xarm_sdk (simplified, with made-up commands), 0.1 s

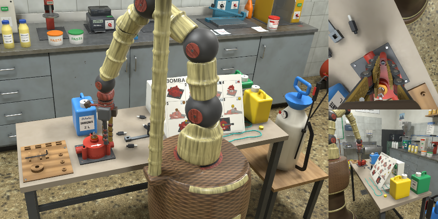R 390 274 85, 0 0 -100, -90 44 0, 16. Base. Camera -930 528 1012, 81 -32 -50, -33 -94 6
arm.set_servo_cartesian([390.0, 273.6, 85.3, 179.9, -0.2, -115.8])
arm.set_gripper_position(100)
base.move(0.0, 0.0, 0.0)

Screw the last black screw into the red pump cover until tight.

arm.set_servo_cartesian([388.9, 273.9, 84.5, 180.4, -0.1, -103.8])
